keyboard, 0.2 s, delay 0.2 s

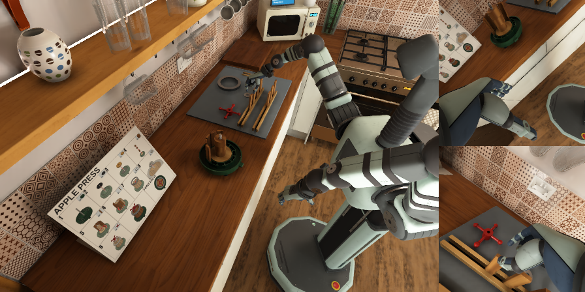R 163 792 1099, -17 94 -29, -90 -3 42, 16, tips 13 19 104, 13 59 105, 5 37 62, -8 34 55. L 270 781 429, 40 92 -2, 84 -37 -40, 81, tips 13 10 103, 18 -89 104, 3 -89 105, -11 -90 102. Base. Camera 941, -1 75 66, 100 1 0

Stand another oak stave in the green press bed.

-
